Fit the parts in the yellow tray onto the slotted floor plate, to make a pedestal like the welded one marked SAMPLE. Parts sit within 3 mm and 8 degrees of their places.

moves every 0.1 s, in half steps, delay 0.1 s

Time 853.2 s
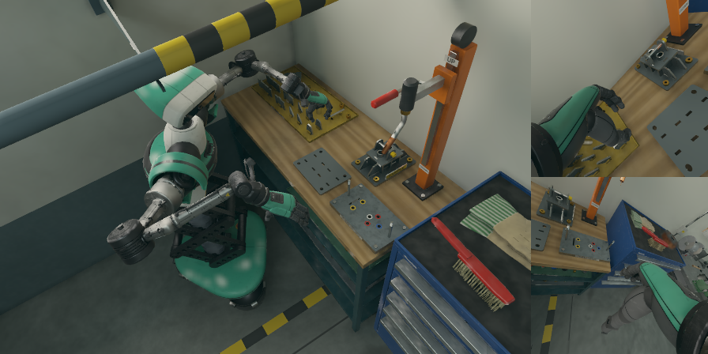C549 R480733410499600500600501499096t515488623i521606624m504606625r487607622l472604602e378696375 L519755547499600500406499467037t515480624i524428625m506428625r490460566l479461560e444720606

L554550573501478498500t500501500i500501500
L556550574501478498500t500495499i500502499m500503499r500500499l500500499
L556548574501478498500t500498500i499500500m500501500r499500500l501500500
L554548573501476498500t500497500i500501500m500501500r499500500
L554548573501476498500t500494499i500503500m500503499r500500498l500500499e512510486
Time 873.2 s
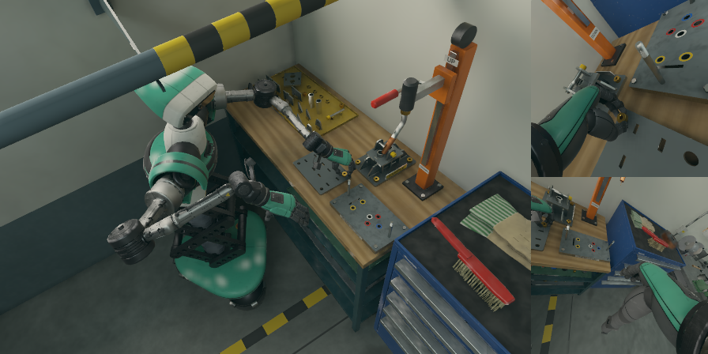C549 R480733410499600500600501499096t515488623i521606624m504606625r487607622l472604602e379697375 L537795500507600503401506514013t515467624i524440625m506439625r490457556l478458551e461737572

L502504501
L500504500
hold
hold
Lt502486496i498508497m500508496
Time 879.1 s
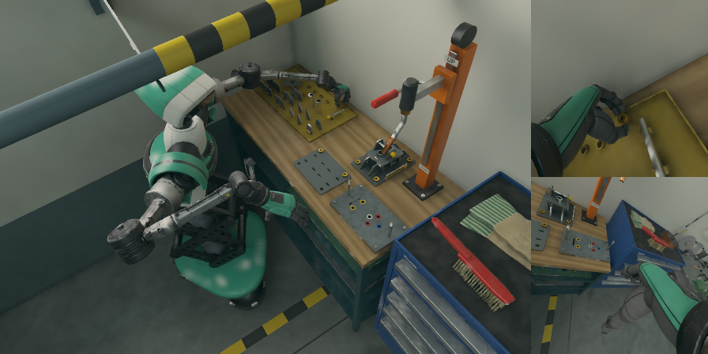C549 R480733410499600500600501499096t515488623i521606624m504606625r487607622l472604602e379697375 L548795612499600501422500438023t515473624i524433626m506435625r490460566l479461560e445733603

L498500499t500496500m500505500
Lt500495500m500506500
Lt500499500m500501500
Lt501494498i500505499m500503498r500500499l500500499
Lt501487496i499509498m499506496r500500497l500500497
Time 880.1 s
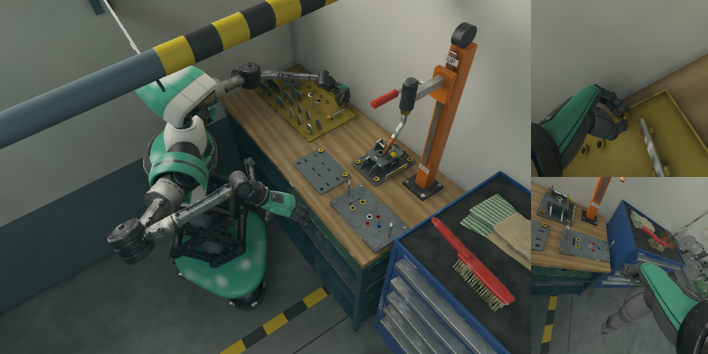C549 R480733410499600500600501499096t515488623i521606624m504606625r487607622l472604602e379697375 L548795613499600501422500438014t517465623i524434626m506438626r490460561l479460555e445733603

Ll500500498
L497496496r500499497l500500498
L497490496
L497478496t497487495l500499498
L499466497t497488496i499506498m500510496r499499499
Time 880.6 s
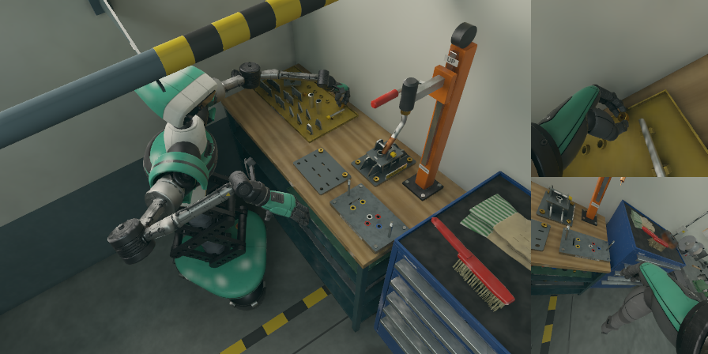C549 R480733410499600500600501499096t515488623i521606624m504606625r487607622l472604602e378697375 L548793612499600501422500438013t516467624i524438625m506440625r490459557l479460552e444732604

L498448495t498490497i499502499m500508497
L497436485502502501500r500499499l500499499
L486452452503506499500r500499499e490476515
L476476416503512499500t500488496
L469494398502514501500t500487496i499503499m499509496r500499499
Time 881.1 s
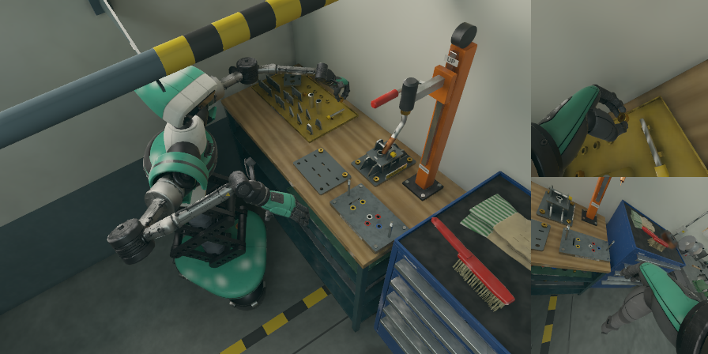C549 R480733410499600500600501499096t515488623i521606624m504606625r487607622l472604602e379697375 L545782602500600502419501442014t515468624i523437625m507439625r490458556l478458551e442728607

L469502394500514500500t500485495i499504499m499510495
L471508395501514498500t500483494i499506498m499511495
L470508397502514501500m500511495e505500494
L469506394502514501500t500484494e514498487
L469504394503514499500e515502483
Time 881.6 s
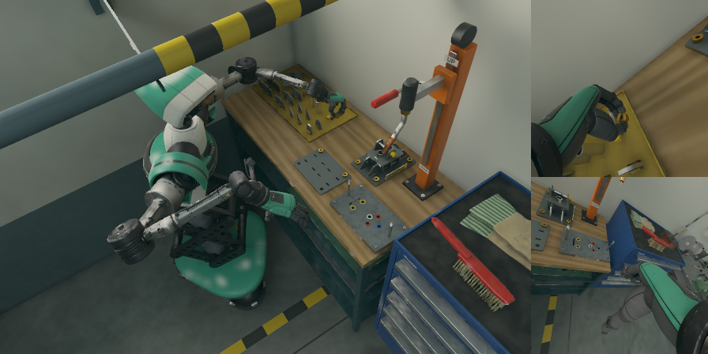C549 R480733410499600500600501499096t515488623i521606624m504606625r487607622l472604602e379697375 L537783574501600504412503453013t515467624i523438625m506439625r490457555l478458551e443728606

L469508394502514501500t499487496i500503499m500510496e520504479
L471506395500514500500t500485495i499504499m499510495
L470506397500514500500t499490497i500502500m499508497
L468506396503514499500
L469504394503516499500t499489496m500509496
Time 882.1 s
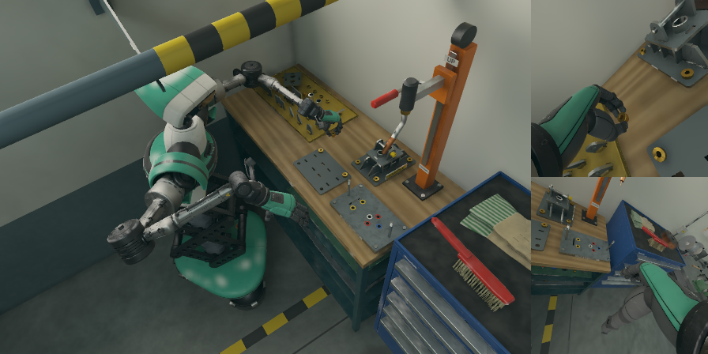C549 R480733410499600500600501499096t515488623i521606624m504606625r487607622l472604602e379697375 L529785545503600506407505465014t515467624i524437625m506439625r490457555l478458551e449731599

L469504394503516499500i499503499e530504455
L468506396502514501500t499488496i499504498e532502451
L468506396500514500500e531504444
L470506397501514498500e530508441
L470504397503514499500e529508436
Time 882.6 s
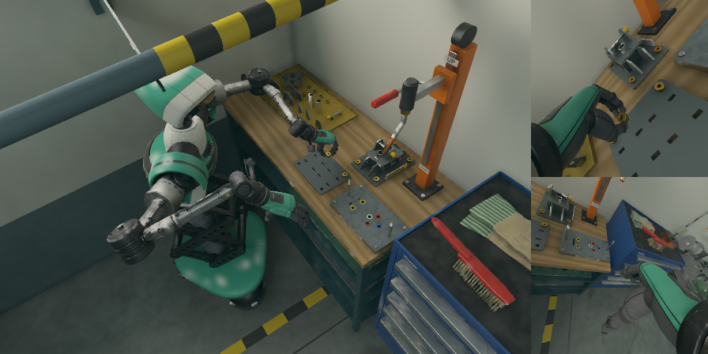C549 R480733410499600500600501499096t515488623i521606624m504606625r487607622l472604602e378696375 L521786517505600507403506478014t514467623i523438624m506439625r490457555l478458551e457732585

L468508396503514499500t500489497i500502500e525510430
L470504397501514498500e522506428
L471504399501514498500e517506428
L472508411501512498500e513508432
L481514441500508500500
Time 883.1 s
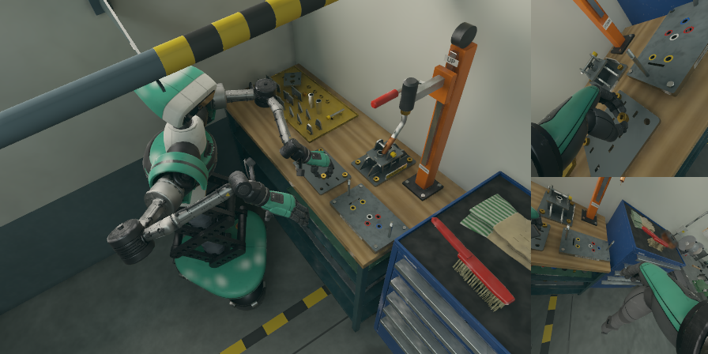C549 R480733410499600500600501499096t515488623i521606624m504606625r487607622l472604602e378696375 L513788490507599509401508491014t515468624i524437625m506439625r490457555l478458551e463734565

L491520473500504500500
L497516492
L499508497
hold
hold
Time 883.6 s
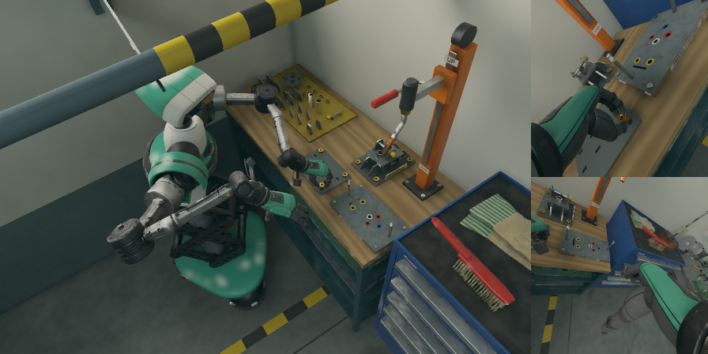C549 R480733410499600500600501499096t515488623i521606624m504606625r487607622l472604602e379696375 L512792486507599509401508492014t515468624i524437625m506439625r490457555l478458551e463736562

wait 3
L497502501501500498500
L493504501501500494500
L491506500499500493500
L495506502
L499506502
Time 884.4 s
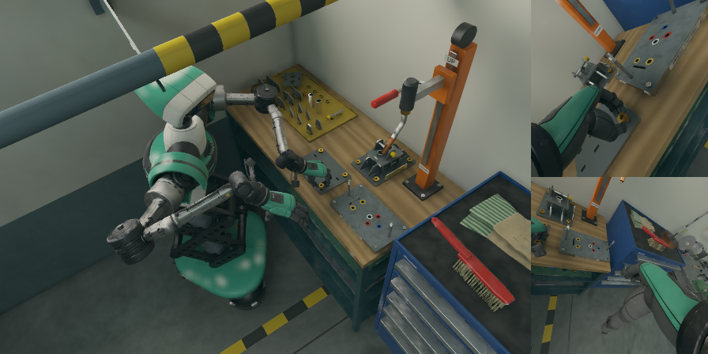C549 R480733410499600500600501499096t515488623i521606624m504606625r487607622l472604602e378696375 L511793486511599509401511492014t515468624i524438625m506439625r490457555l478458551e463737563

L500506500
L498504499
L497502496
hold
L497502496
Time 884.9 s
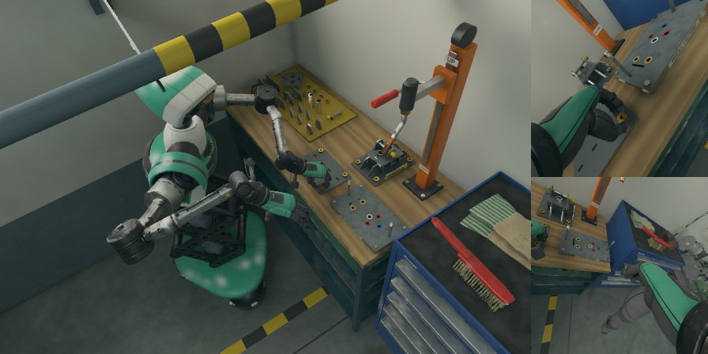C549 R480733410499600500600501499096t515488623i521606624m504606625r487607622l472604602e378696375 L511794486511599509401511492014t515467624i524437625m506439625r490457555l478458551e463737562

L496502498497500501500
L499504502492500507500t500487496i499504499m500510495
L503506504487500511500t500486495m500511494
L502506505487500511500t500484495i498506498m500512494
L502504505489500508500
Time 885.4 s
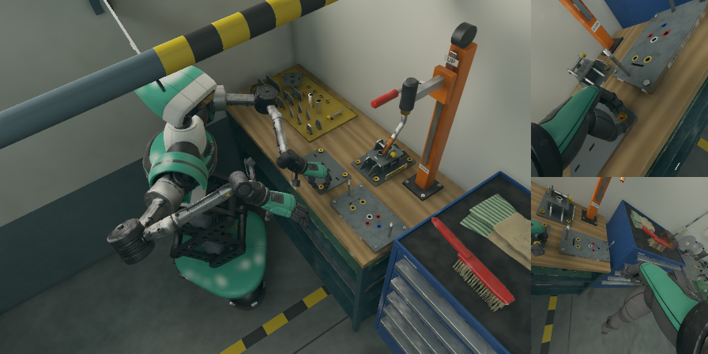C549 R480733410499600500600501499096t515488623i521606624m504606625r487607622l472604602e379696375 L511795486505600503401506491014t515467623i524437625m506439625r490457555l478458551e462739565

L501504503
L500506500t500486495i499504498m499512495
Lt500490497i500502499m499510496
Lt500489497
Lt501487496i500504499m499511495
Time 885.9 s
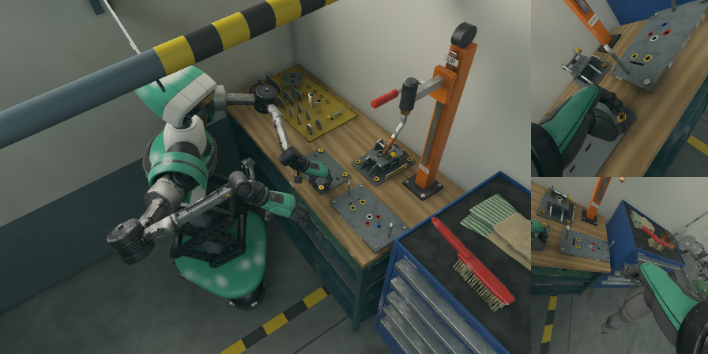C549 R480733410499600500600501499096t515488623i521606624m504606625r487607622l472604602e378696375 L511796486503600499400503491014t514467624i523437624m506439625r490457555l478458551e461740566

Lt501485495i499505499m499512495
Lt501491497i499503499m500507497
Lt500499500i500501500m500501500
Lt500501500i500499500m501499500
Lt500502500i500498500m500499500
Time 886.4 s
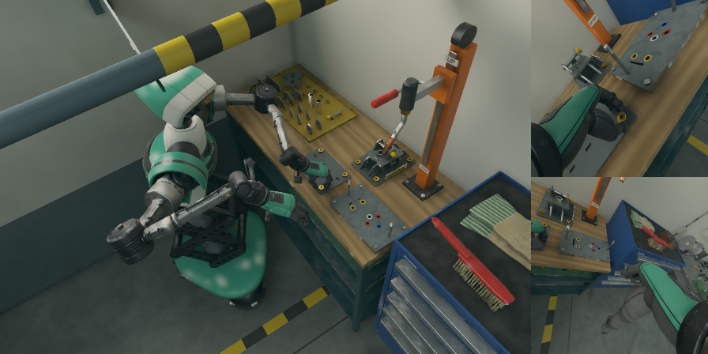C549 R480733410499600500600501499096t515488623i521606624m504606625r487607622l472604602e378696375 L511796486503600499400503491015t514467624i524437625m506438625r490457555l478458551e461740566

Lt500502500i500498500m500499500
Lt500502500
L498492504t500505500i500496500m500496499
L498472512500502500500t500509501i500495500m500493499r500502504l500502504e503482515
L500458531500504500500m500494500r500501503l500501503
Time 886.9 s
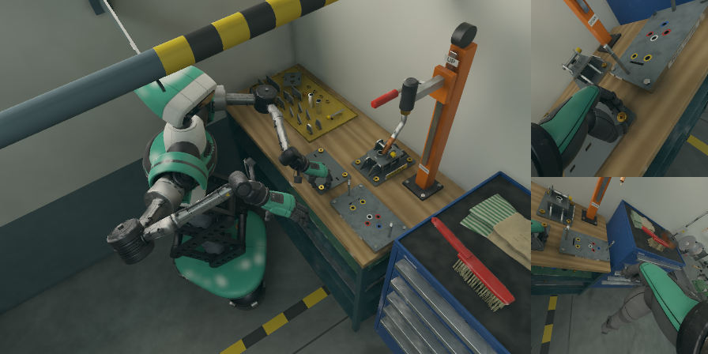C549 R480733410499600500600501499096t515488623i521606624m504606625r487607622l472604602e379697375 L511795487503600499400503492023t514471623i524433625m506434625r490457556l478458551e462738568

L499468567500508500500r500502507l501502505
L497480597500510500500t501501500r500501504
L497486611502512501500l500500502e460480603
L498486609502512501500r500500502l500500502e452476601
L496484608499512502500l501501502e444480595
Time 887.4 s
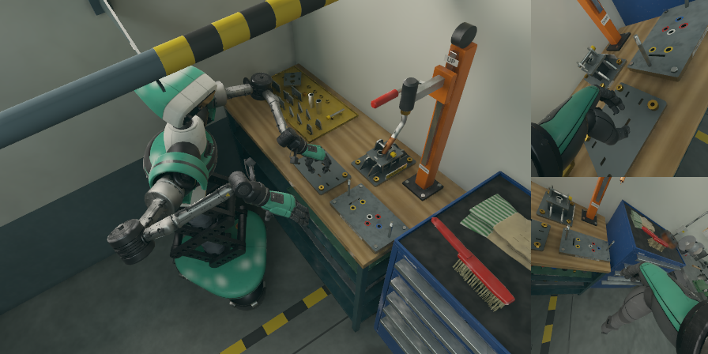C549 R480733410499600500600501499096t515488623i521606624m504606625r487607622l472604602e378696375 L510788509503600500400503500032t515476624i524430625m506429625r490460562l478460556e453733592

L496486608499510502500r500500502l501501503e435482590
L498484609502510501500r500500502e431480581
L498484609502512501500e427480572
L496486608501512503500r500500501e423482566
L496486608499512502500e420482558
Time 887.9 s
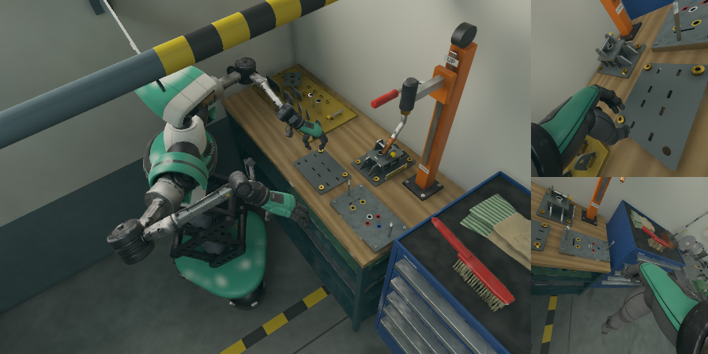C549 R480733410499600500600501499096t515488623i521606624m504606625r487607622l472604602e378697375 L509784538502600499401502511032t515476624i524430625m506429625r490460565l479461559e434728614

L498486609500512500500e421482549
L498484609500510500500
L496484608502510501500
L495488610501512503500
L495486610499512502500
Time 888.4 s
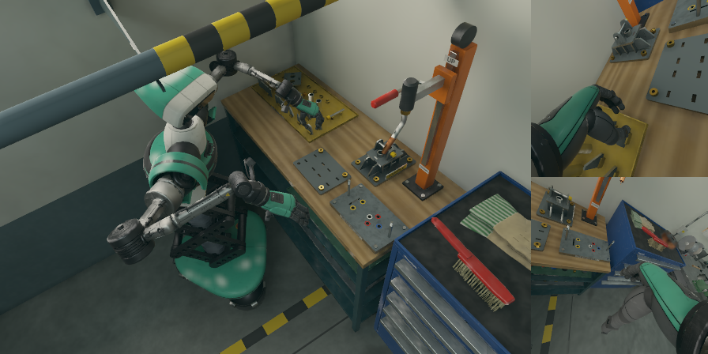C549 R480733410499600500600501499096t515488623i521606624m504606625r487607622l472604602e378697375 L507780567501600499402501522032t515476624i524430625m506429625r490460566l479461559e414724624

L495486610500512500500
L496486608502512501500
L498486609502512501500
L496486608502512501500
L496486608502512501500
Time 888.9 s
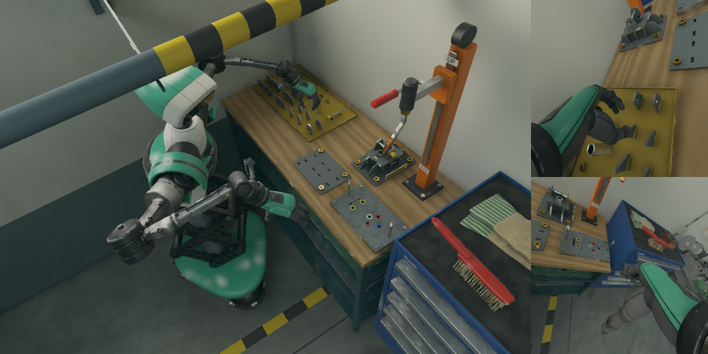C549 R480733410499600500600501499096t515488623i521606624m504606625r487607622l472604602e378697375 L506777597500600499405501533032t515476624i524430625m506429625r490460566l479461559e402722627

L496486608502510501500
L496486608502510501500
L496486608500512500500
L494490607500512500500
L495498605502512501500
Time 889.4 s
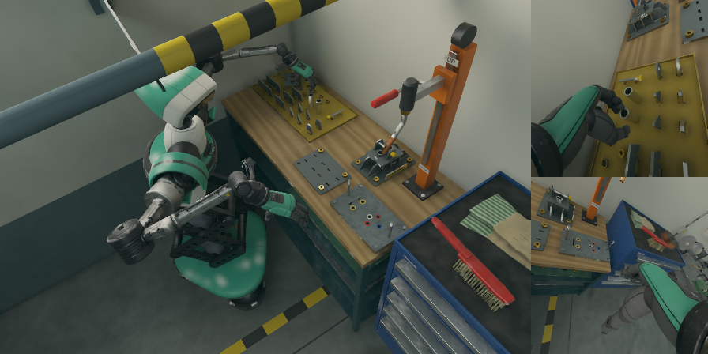C549 R480733410499600500600501499096t515488623i521606624m504606625r487607622l472604602e378697375 L505773627500600499410501543032t515476624i524430625m506429625r490460566l479461559e403722626

L495518592501510503500
L497554557502506501500
L499572529e522508498
L499560511
L501534503
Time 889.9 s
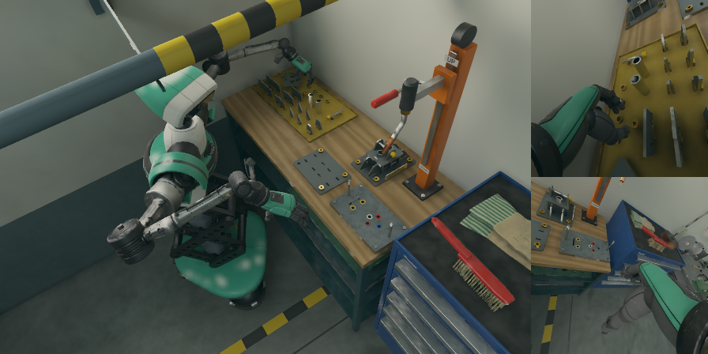C549 R480733410499600500600501499096t515488623i521606624m504606625r487607622l472604602e378696375 L504784644499600499412500548032t515476624i524430625m506429625r490460566l479461559e410724625

L498520499
L500510500
hold
hold
hold
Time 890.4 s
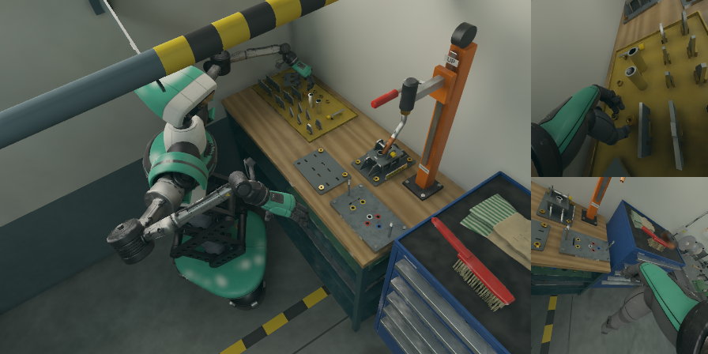C549 R480733410499600500600501499096t515488623i521606624m504606625r487607622l472604602e378696375 L504788644499600500412500548032t515476624i524430625m506429625r490460566l479461559e411725625

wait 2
L496514498500502500500
L496528495501502498500
L497530496501502498500
L498524499t500498500i500501500m500503500
L498518499t500496500i500503500m500505500
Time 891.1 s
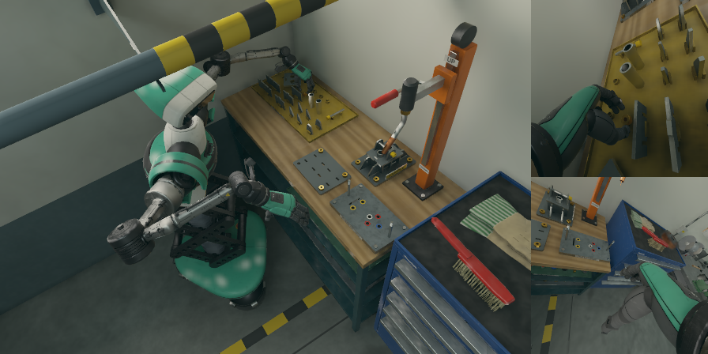C549 R480733410499600500600501499096t515488623i521606624m504606625r487607622l472604602e378697375 L504793643500600500413500549032t515476624i524430625m506429625r490460566l479461559e411726625

L500512500
L500508500t500497500i500503500m500505500
Lt500497500i500503500m500505500
Lt500497500i500503500m500505500
Lt500497500i500503500m500505500
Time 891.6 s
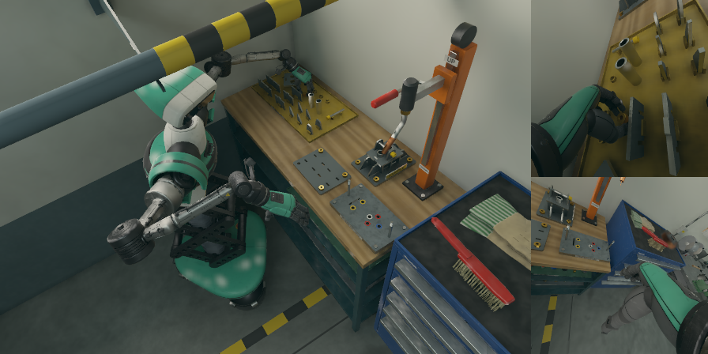C549 R480733410499600500600501499096t515488623i521606624m504606625r487607622l472604602e378696375 L504795643500600500413500549020t515471624i524434625m506437625r490460566l479461559e411726624

Lt500499500i500503500m500501500
Lt499502500i500503500
Li500503500
Li500504500
hold
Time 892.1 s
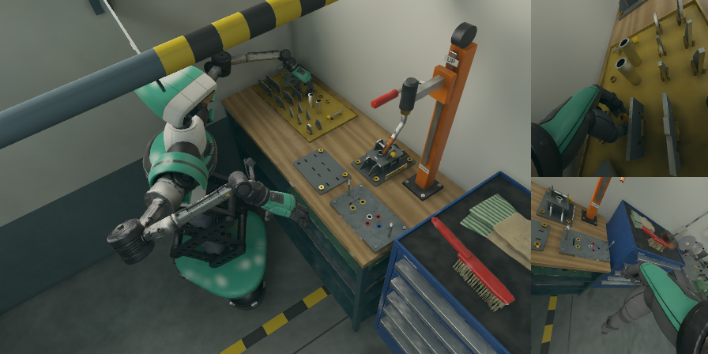C549 R480733410499600500600501499096t515488623i521606624m504606625r487607622l472604602e378696375 L504795643500600500413500549019t515472624i524439625m506439625r490460566l479461559e411726624

Li500504500m500499500
Lt501495499i500501500m500502499
Lt501490498i499502499m500504498r500500498l500499498
Lt501490498m500505499r500500497l501500497
Lt501491498i499504498m500504499l501500497
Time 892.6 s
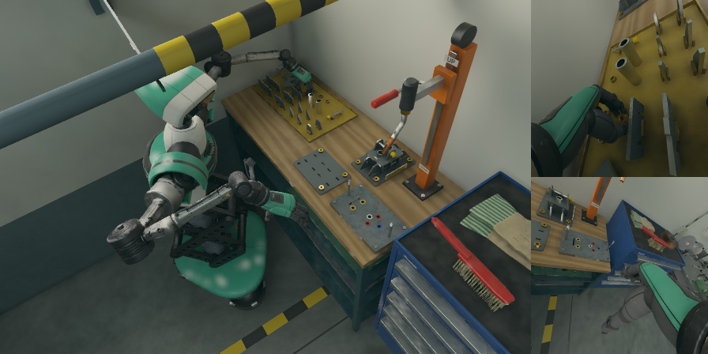C549 R480733410499600500600501499096t515488623i521606624m504606625r487607622l472604602e378696375 L504795643500600500413500549015t515470624i524440625m506440625r490460565l479461558e411726624

Lt501490498i499506498m500505498r500500497l501500497
Lt501488497i499507498m500506498r500500497
Ll500500498
L500498500t501487497i499507498m499507498r500500497l500500498
L500494500t501487496l500500498
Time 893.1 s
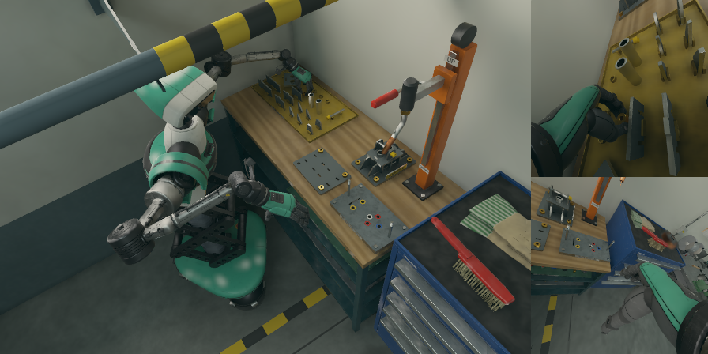C549 R480733410499600500600501499096t515488623i521606624m504606625r487607622l472604602e378696375 L504795643500600500413500549014t515470624i524441625m507441625r491460560l479461554e411726624

L500488500
L500480500m500506497r499499498l500499499
L498470499
L498448499
L499426497r500499499l500499499
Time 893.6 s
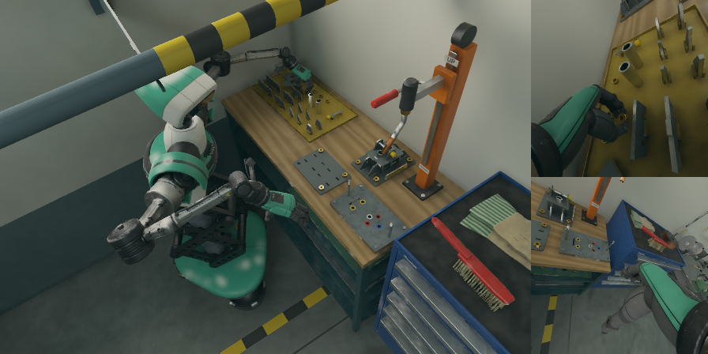C549 R480733410499600500600501499096t515488623i521606624m504606625r487607622l472604602e378697375 L504790643500600500413500549014t515470624i524441625m506441625r490459557l479460552e409725625

L499410488
L499408472500498500500
L498440438501496498500t501486496i499507497m500507497r500499499l500499499
L499478407501494498500
L497502393501494498500t501484495i498508497r500499499
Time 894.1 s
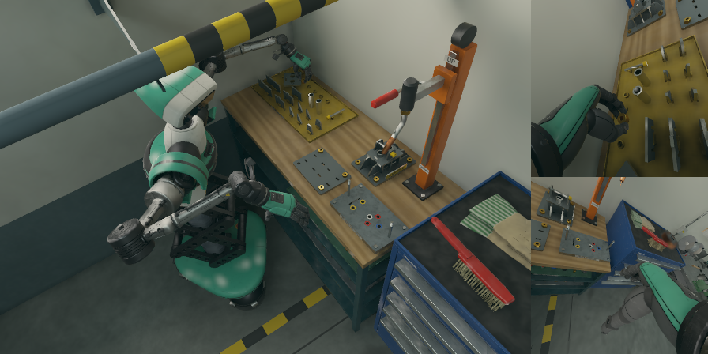C549 R480733410499600500600501499096t515488623i521606624m504606625r487607622l472604602e379696375 L503771633501600501412501547014t515470624i524441625m506441625r490458556l478459551e402721627

L496510390499494497500t501482494i498509497m499509496
L495514392499496497500t501481494
L495514392499496497500
L493514391499494497500
L492514390499494497500
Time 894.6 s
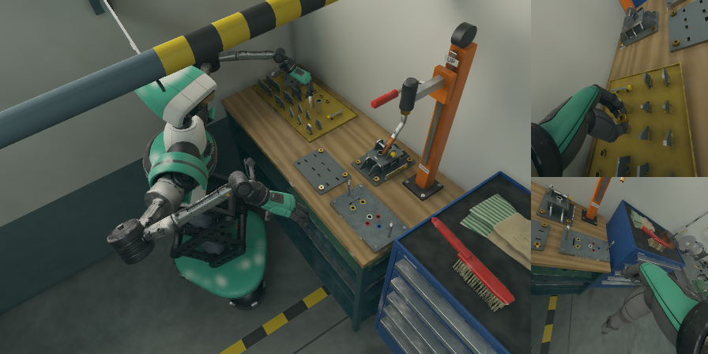C549 R480733410499600500600501499096t515488623i521606624m504606625r487607622l472604602e379697375 L503774604503600502410502542013t514469624i524441625m506441625r490457556l478458551e398721627

L490514389499494497500
L489514391499494497500
L486516392499494497500
L484514392500494496500
L482514392502494496500e550508490
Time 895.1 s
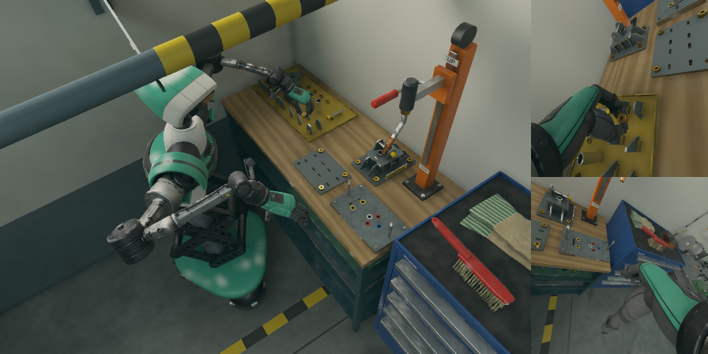C549 R480733410499600500600501499096t515488623i521606624m504606625r487607622l472604602e379696375 L500778574506600503407505537013t514469624i524441625m506441625r490457556l478458551e404723626

L482514392501494498500
L479512392499494497500
L475516392501494498500
L476514393501494498500
L478514394501494498500
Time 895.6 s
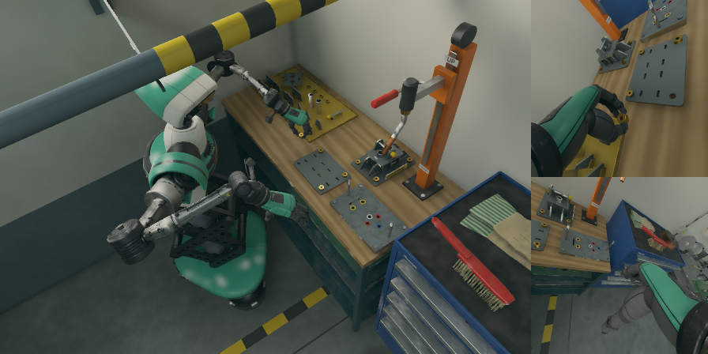C549 R480733410499600500600501499096t515488623i521606624m504606625r487607622l472604602e379697375 L494782545509600505405507532013t514469624i524441625m506441625r490457556l478458551e422728620

L479520401501494498500e583524448
L480528413501494498500e574522448
L487532446e545520465
L494532481t502485496i499508498m500508496e515520485
L500522500t502487496i499507498
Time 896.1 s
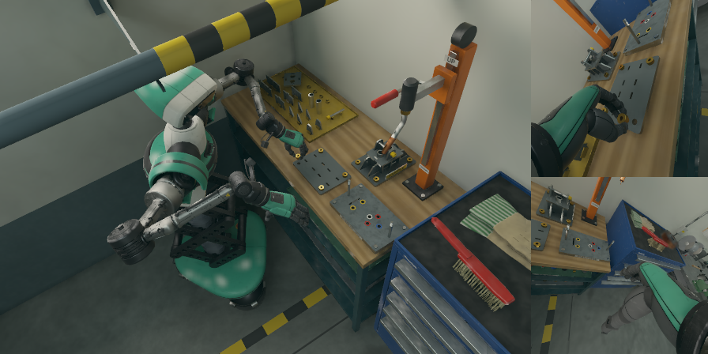C549 R480733410499600500600501500096t515488623i521606624m504606625r487607622l472604602e379697375 L490789524510599506404508528013t514469624i524441625m506441625r490457556l478458551e438734610

L499512502t502488497i499506498m500507497
hold
hold
hold
hold
